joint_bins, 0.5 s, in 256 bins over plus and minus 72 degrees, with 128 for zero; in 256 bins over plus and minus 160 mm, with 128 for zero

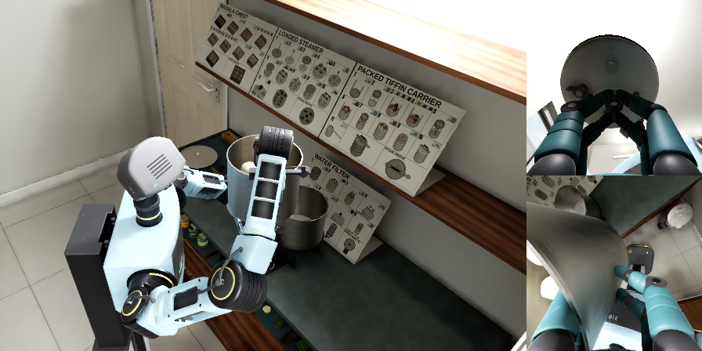R joints 129 20 -72 77 -51 107 -14, 365 -8 608, 0 30 -95, 1 -95 -30, 0, tips 18 -7 129, 19 7 131, -19 8 131, -19 -5 130. L joints 54 35 -94 104 52 105 152, 357 95 442, -2 0 100, -67 74 -1, 0, tips 19 7 130, 19 -7 131, -19 -7 130, -19 7 130. Torso joints 814. Base. Camera 260 -808 1317, 9 78 -62, 100 -7 5

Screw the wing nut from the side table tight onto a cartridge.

128 128 128 128 128 128 128 0 128 128 128 128 128 128 128 128 128 128 128 128 128 128 128 129 128 128 129 0 128 128 128 128 128 128 128 128 128 128 128 128 128 128 128 128
